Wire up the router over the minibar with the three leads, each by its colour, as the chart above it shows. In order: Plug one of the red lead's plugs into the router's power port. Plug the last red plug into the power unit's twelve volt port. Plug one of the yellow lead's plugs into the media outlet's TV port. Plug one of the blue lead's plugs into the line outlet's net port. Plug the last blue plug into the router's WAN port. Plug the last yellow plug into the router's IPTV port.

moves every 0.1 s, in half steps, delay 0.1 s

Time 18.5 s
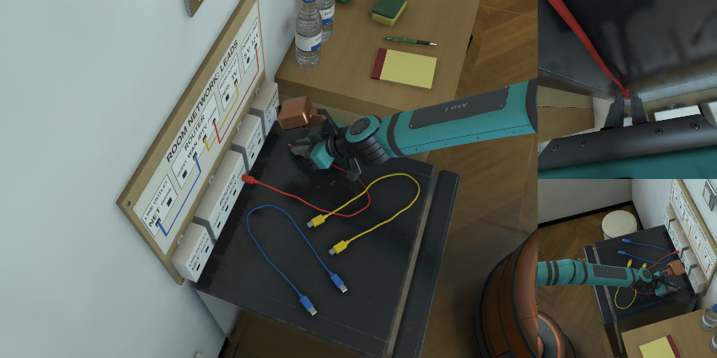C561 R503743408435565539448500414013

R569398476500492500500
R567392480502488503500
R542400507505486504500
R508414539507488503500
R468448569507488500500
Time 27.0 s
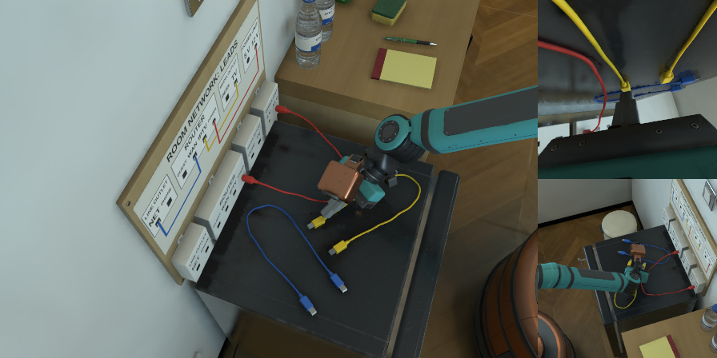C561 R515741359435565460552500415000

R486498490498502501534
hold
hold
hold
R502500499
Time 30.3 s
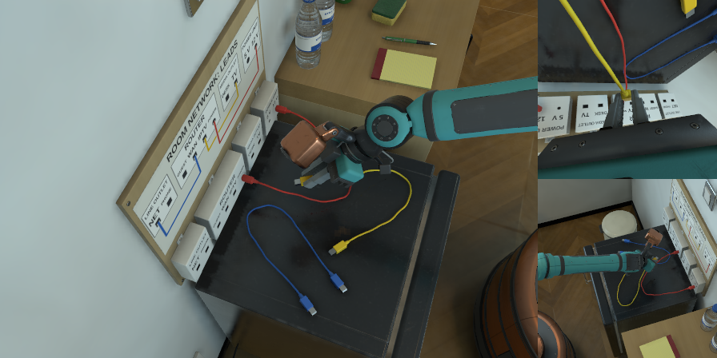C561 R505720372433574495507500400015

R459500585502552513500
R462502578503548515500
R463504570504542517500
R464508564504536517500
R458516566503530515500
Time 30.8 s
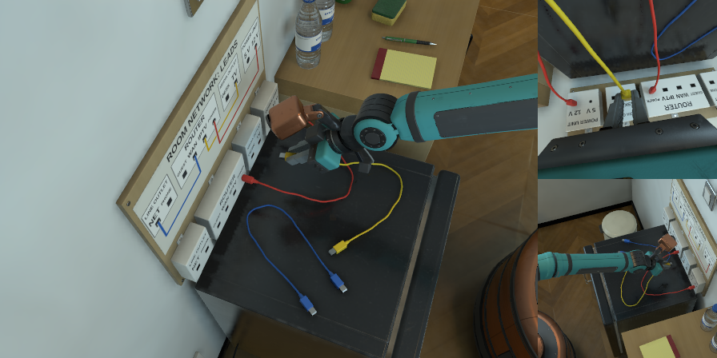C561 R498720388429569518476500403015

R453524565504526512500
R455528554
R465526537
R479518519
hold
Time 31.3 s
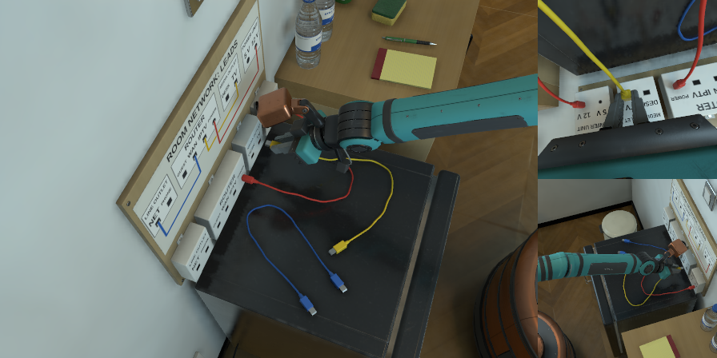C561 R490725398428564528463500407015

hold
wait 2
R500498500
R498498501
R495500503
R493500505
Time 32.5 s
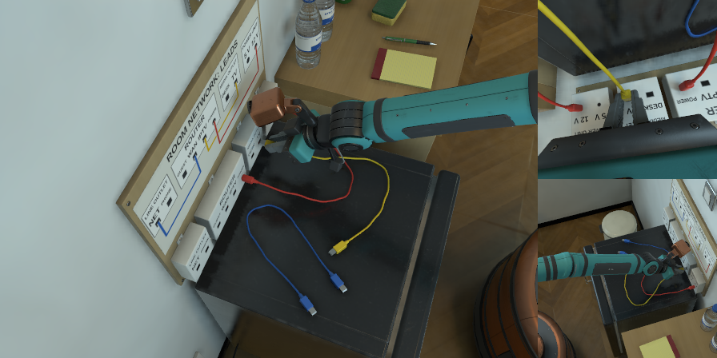C561 R487727400429564528463500407015

R486496505
R488496504
R485498506
R486498505
R485498506
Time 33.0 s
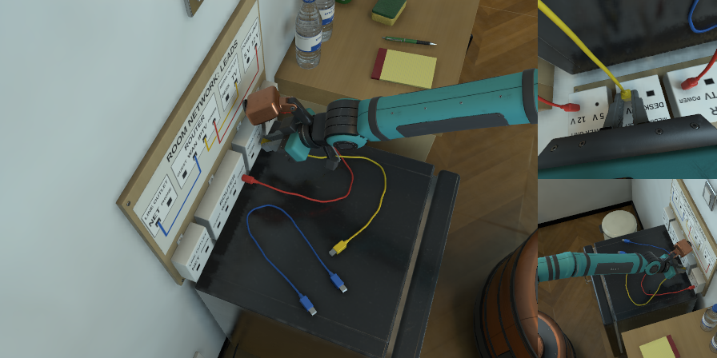C561 R485726400429565528463500407015

R483498507
R480498507
R480498507
R485498506
hold
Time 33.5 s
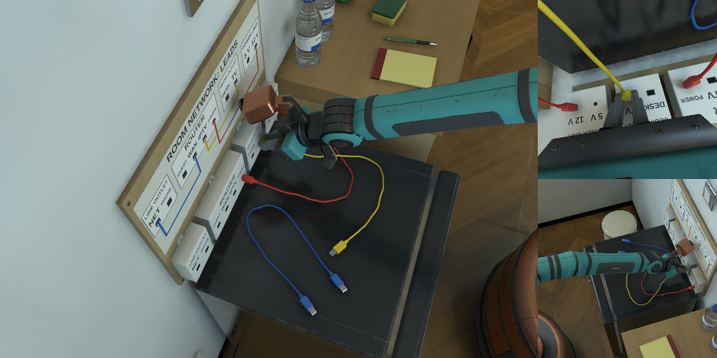C561 R483726401430566528463500407015

hold
hold
R496498501
R503498498
R506498498
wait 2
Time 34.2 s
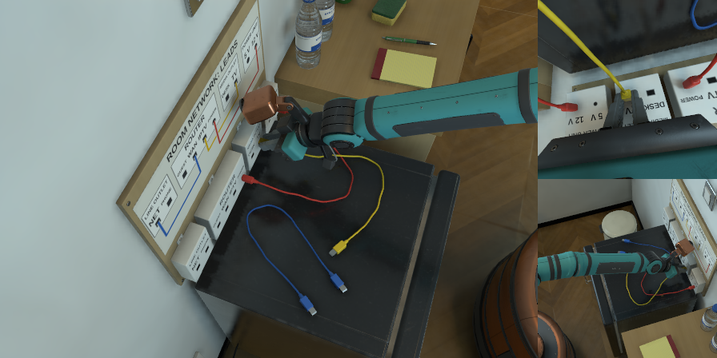C561 R483726401429565528463500407015

hold
hold
hold
hold
R502496499
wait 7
R502498499500500500517
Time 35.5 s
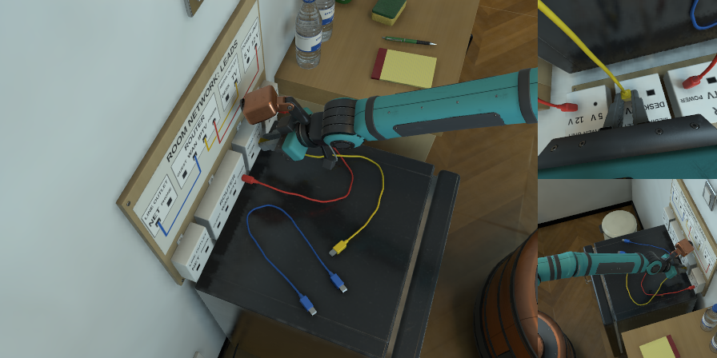C561 R483726401429564528463500407015

hold
hold
hold
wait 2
R516480491
R531466481498498501503
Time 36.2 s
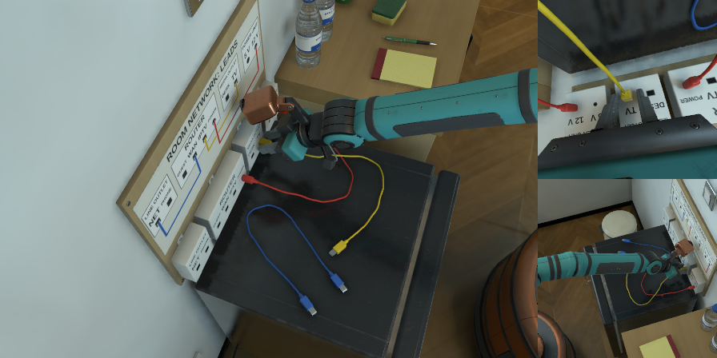C561 R483727401429565528463500407032

R544452455498490501500
R546452434500480500500
R538464425503470498500
R527474427505464497500
R518486439504460495500
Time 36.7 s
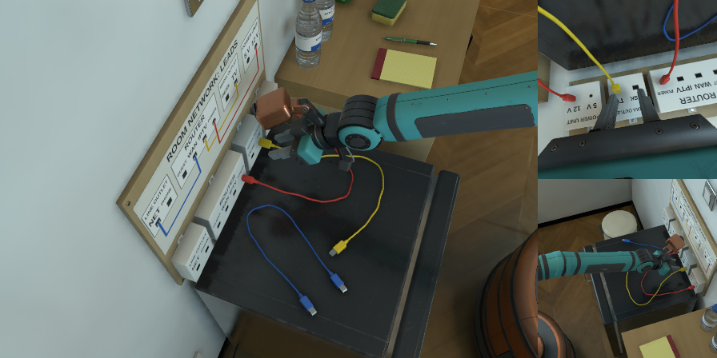C561 R490720391427565521472500404035

R511490446501456494500
R508494453499452496500
R507494454496450501500
R505494455496448505500
R505494455496450508500
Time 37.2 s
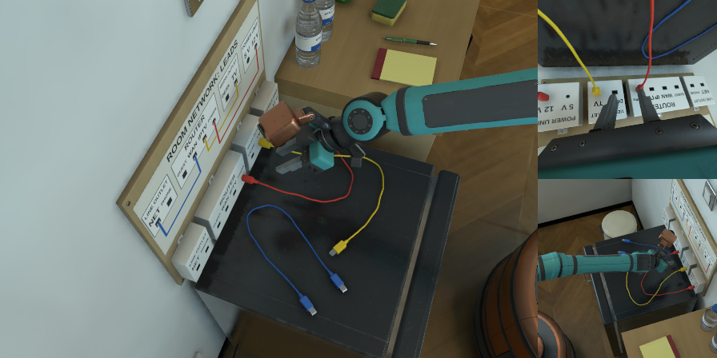C561 R493719381425567498504501400035

R504494453497450507500
R505494455498450504500
R507496454500450503500
R506496452498448501500
R507498451498448501500
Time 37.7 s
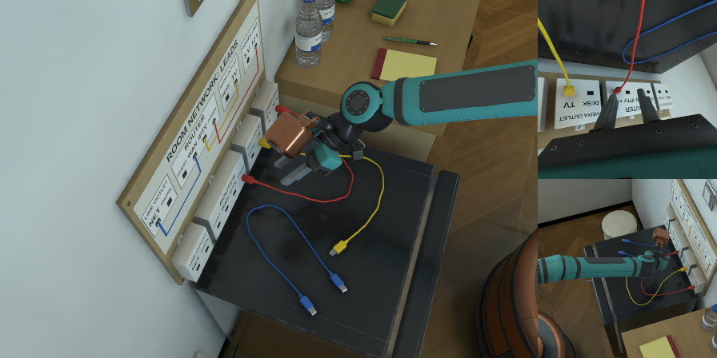C561 R493718373427564476532501405035

R506498449500448500500
R507498451500448500500
R507498451500448500500
R509500450499446498500
R509498450499446498500
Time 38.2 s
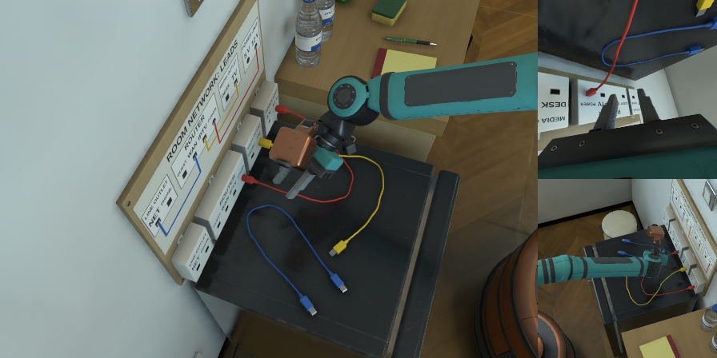C561 R494719364440564453562501421035

R508498448499446498500
R506498449500448500500
R506498449500448500500
R506498449500448500500
R507498451500446500500
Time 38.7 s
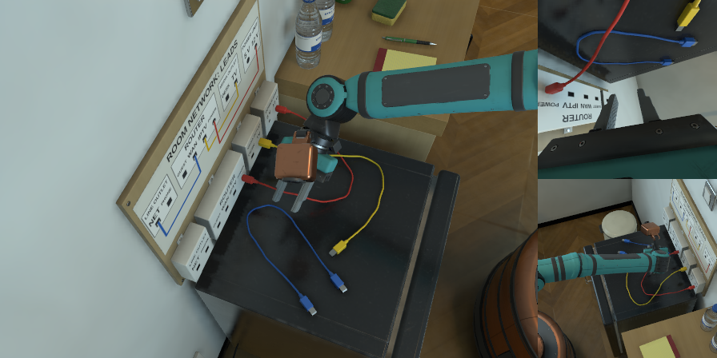C561 R495719354461565434586501450035

R509498450499446498500
R507498451499446498500
R507498451499448498500
R506498449497448500500
R508498448498448501500
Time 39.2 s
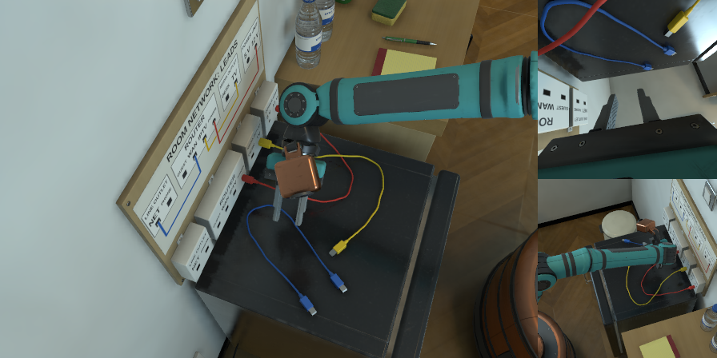C561 R496719345486565425598500482035

R506498449500448500500
R507498451500446500500
R508500448500446500500
R507502451499446498500
R509504450499448498500
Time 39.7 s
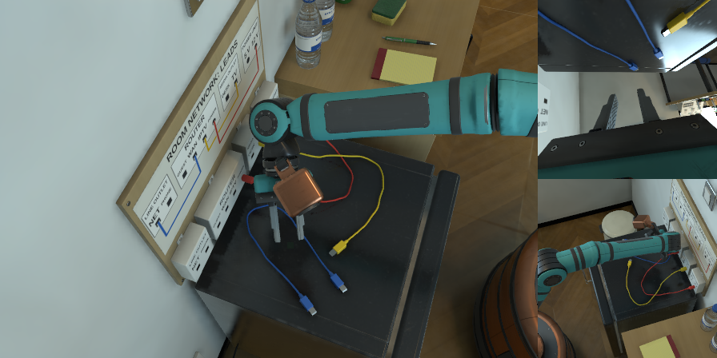C561 R497719336509565424599501513035

R507504451499448498500
R508510448500448500500
R510516444500448500500
R510534442500454500500
R513548442500464500500
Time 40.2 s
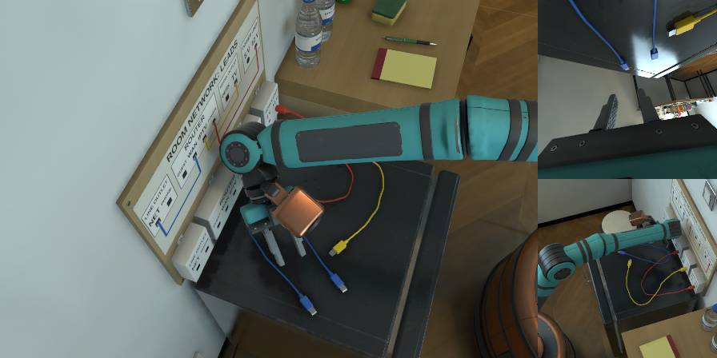C561 R498722325536565433588501548035

R513552456500476500500
R511546470
R508530487
hold
hold
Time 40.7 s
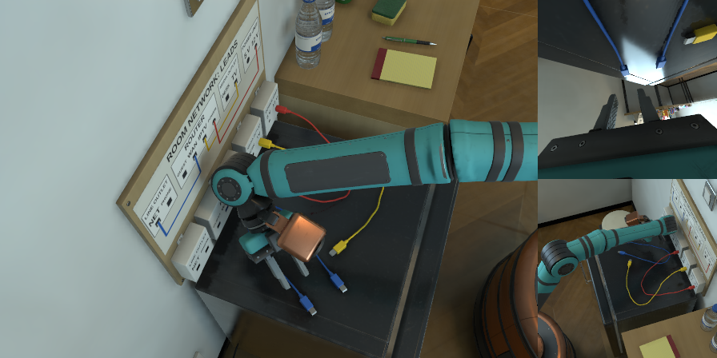C561 R500730319543565437582500557035

hold
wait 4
R502496503
hold
hold
hold
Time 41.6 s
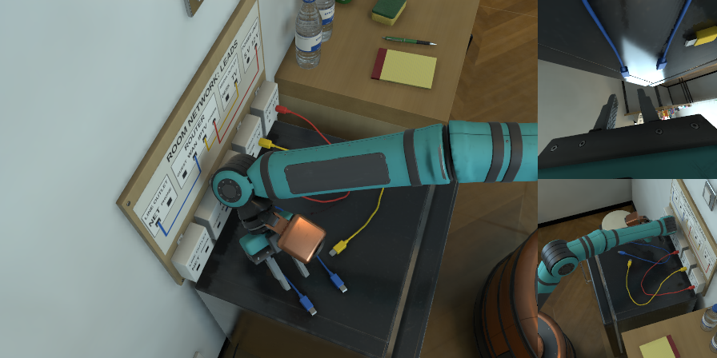C561 R500730319543565437582500557035

hold
R511514488
R519532475
R527558462
R531572457
R525570466
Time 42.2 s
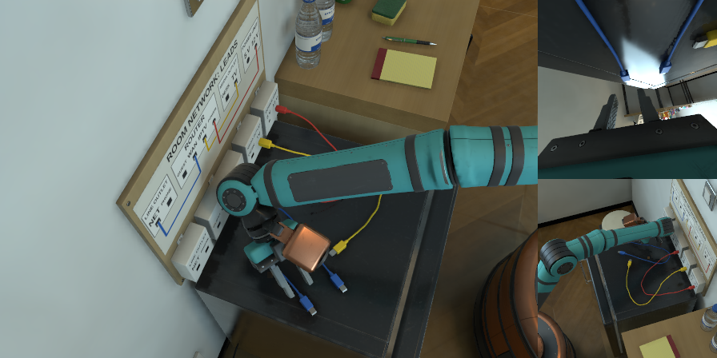C561 R503737315543565437582500557035

R518558477
R512536489
hold
hold
hold
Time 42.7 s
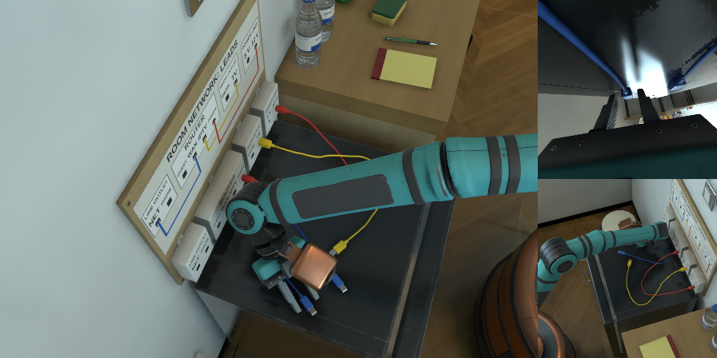C561 R505745312543565437582500557035

hold
R501498502499500498465
hold
hold
hold
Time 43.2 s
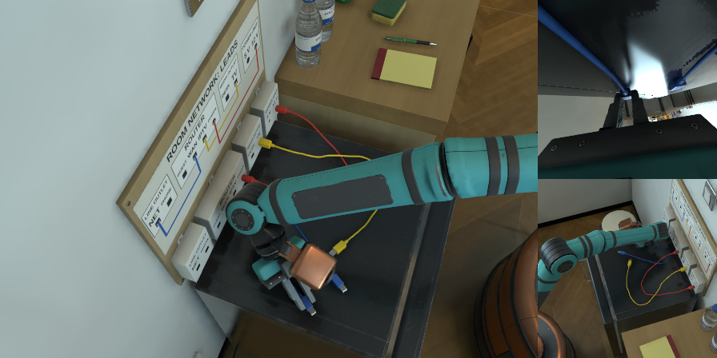C561 R505745312544564437582500557015

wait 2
R503474500
R502446499
R498408501501502502500
R496384501501506502500
R491388504504518502500
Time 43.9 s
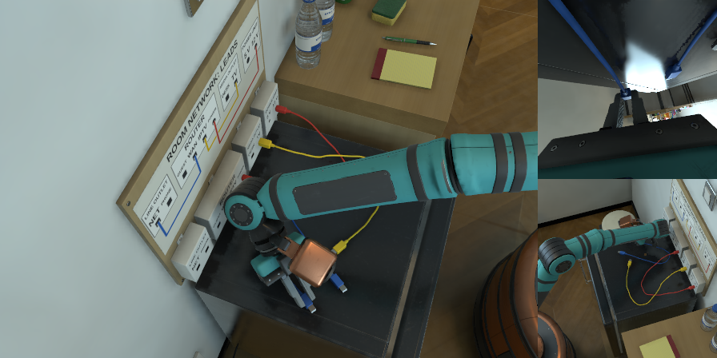C561 R505738312543564437583500556015

R485410506505532504500
R482438505507544503500
R480456507506550505500
R479468508508554504500
R479474508508554504500
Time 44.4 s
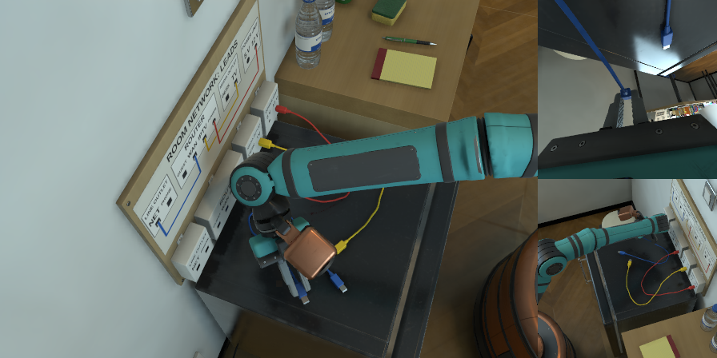C561 R501724313528567431593499537015

R476480507507554503500
R475482506507554503500
R473486507507554503500
R473486507507554503500
R474490508506554501500
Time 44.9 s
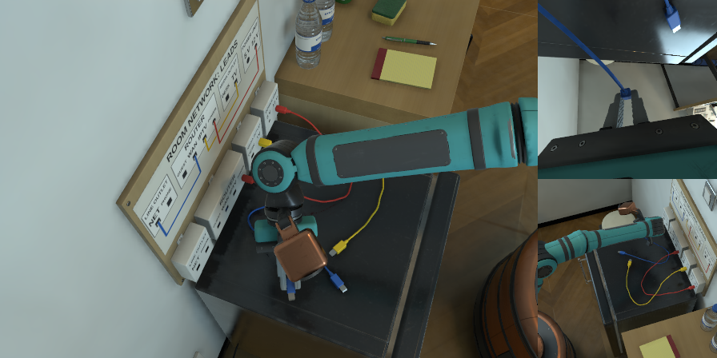C561 R496720314502571430600500503015

R474490508506554501500
R472494509504554499500
R471494508504554499500
R471496508504554499500
R471498508503554500500
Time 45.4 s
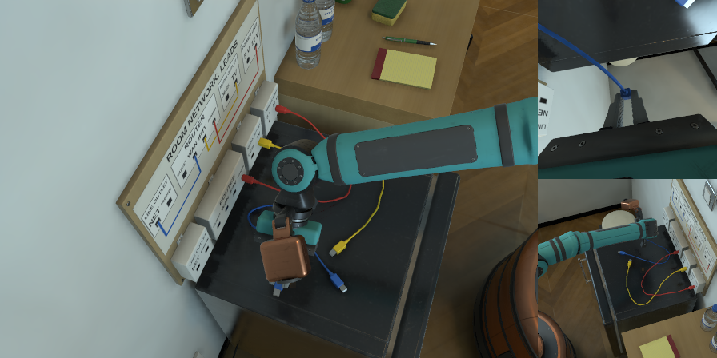C561 R490720315477574436594499465015

R473496507503554500500
R473496507501554502500
R473498507501554502500
R472498509501554502500
R472496509500554503500
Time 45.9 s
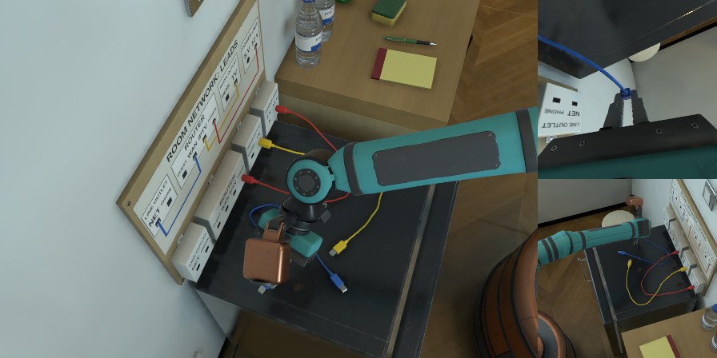C561 R485720316458574447578500438015

R471498508500554503500
R473498507498552504500
R473496507498550504500
R476496507498548504500
R476496507501548504500
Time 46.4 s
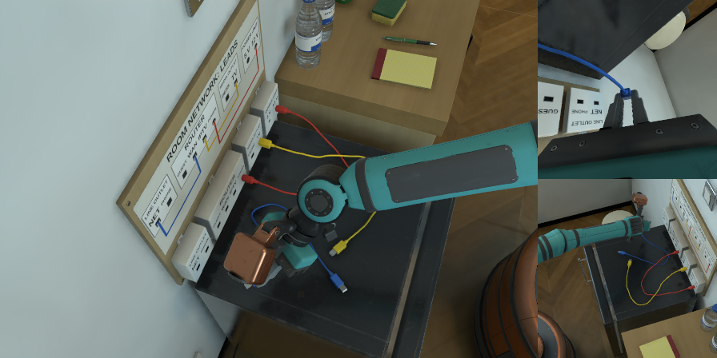C561 R480720318442573464553500415015

R476498507502550503500
R476498507505552504500
R476498507503552505500
R475498506503550508500
R475498506498548511500
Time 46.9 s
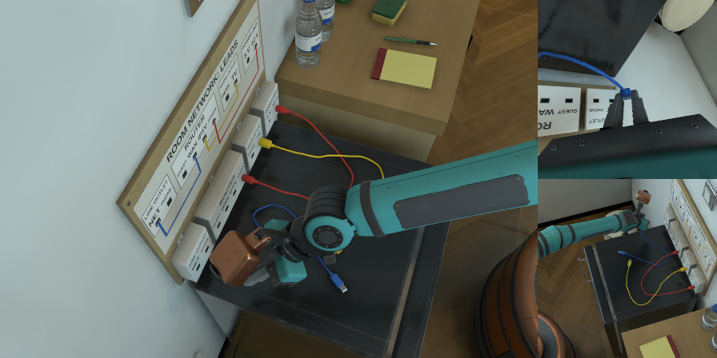C561 R475720319433573486523502403015

R475498506495546511500
R475498506492544510500
R475498506493544507500
R473500507495546506500
R468502510499550506500
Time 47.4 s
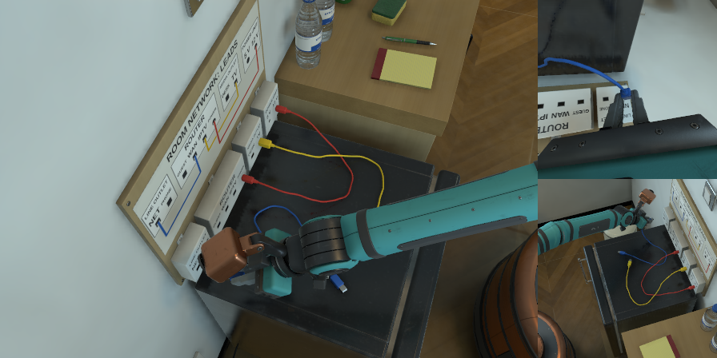C561 R470721320428569504494499400015

R460508513503550508500
R450514516505548511500
R449518518505536511500
R457522515
R472516512503510505500
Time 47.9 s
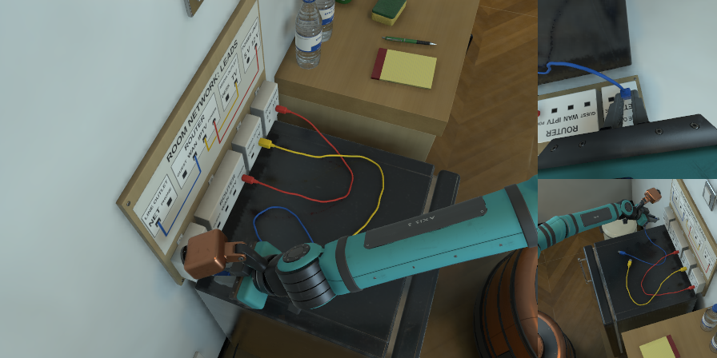C561 R461724322429565527464500407015

hold
hold
hold
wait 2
R497498502499500498500
R493496505
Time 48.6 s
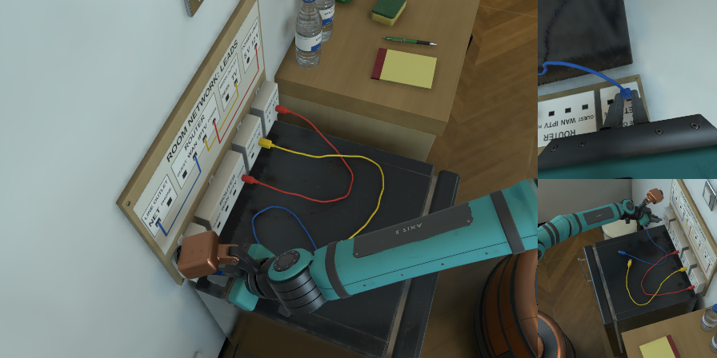C561 R459726323429564529463500407015

R490496507498500497500
R490496507
R490496507
R487498506
R487496506
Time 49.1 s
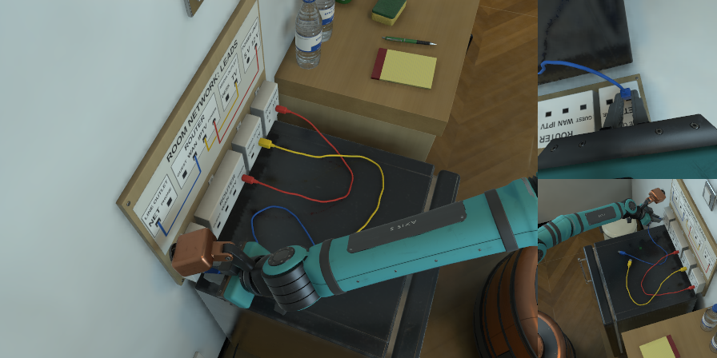C561 R457726324430565528463500407015

R487496506
R487496506
R484498509
R484498509
R484498509
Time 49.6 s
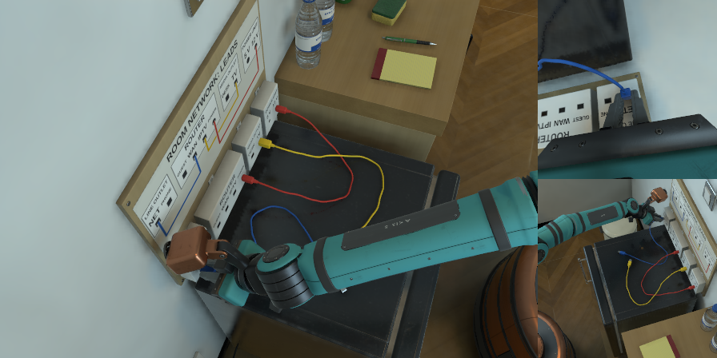C561 R455726325430566528463500407015

R481498508
R480500509
R480500509
hold
hold
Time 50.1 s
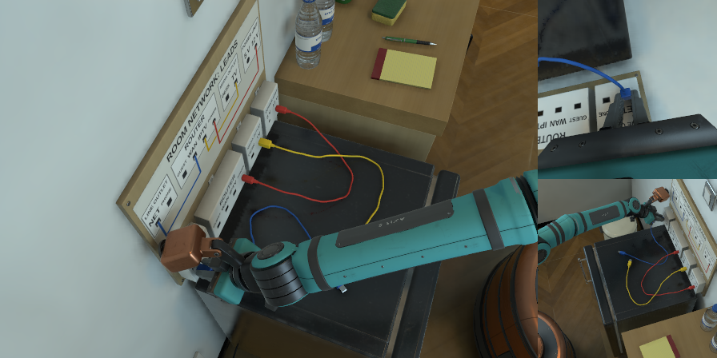C561 R453726326431566528463500407015

R495498503
R503498500
R504498499
hold
hold
hold
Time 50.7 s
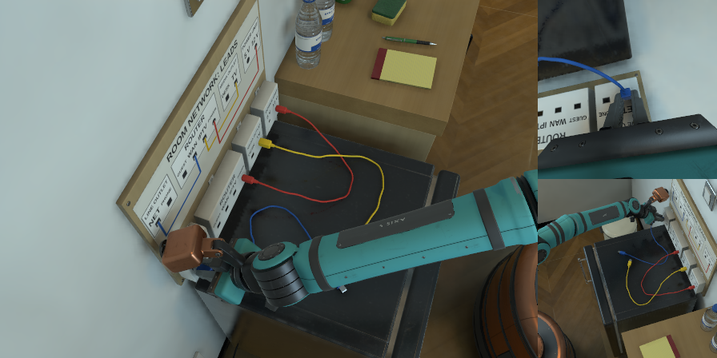C561 R453726326430565528463500407015

R504498502
R506498501
hold
hold
R503496500500500500500
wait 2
